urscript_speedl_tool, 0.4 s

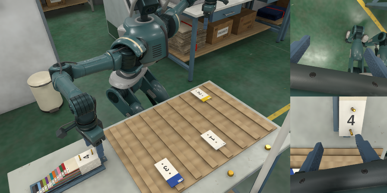R -220 647 506, -1 100 -1, -71 0 71, 66. L 356 557 1356, 1 100 0, -47 1 -88, 110. Base. Camera 1570, -4 63 77, 100 6 0

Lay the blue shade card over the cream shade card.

speedl(in_tool([-0.134, -0.179, 0.004, 0.00, 0.00, -1.07]), a=5) # right
rq_move(103) # right
speedl(in_tool([0.000, 0.000, 0.000, 0.00, 0.00, 0.00]), a=5) # left
rq_move(0) # left
set_base([0.000, 0.000, 0.000])
